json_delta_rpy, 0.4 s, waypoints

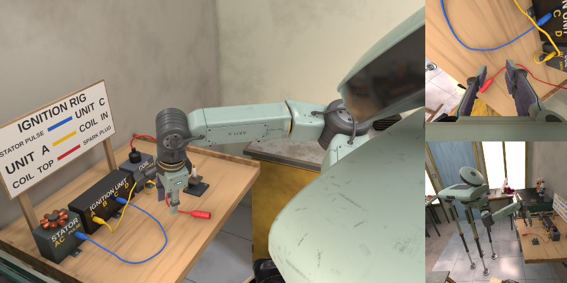R 704 12 84, 30 -3 -95, 94 -18 30, 38. Camera 64 336 648, 70 -52 -49, -62 -78 -6

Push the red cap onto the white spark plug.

{"arm": {"position": {"x": -21.2, "y": -53.5, "z": -1.4}, "rotation": {"roll": -1.5, "pitch": 9.3, "yaw": -35.6}}}
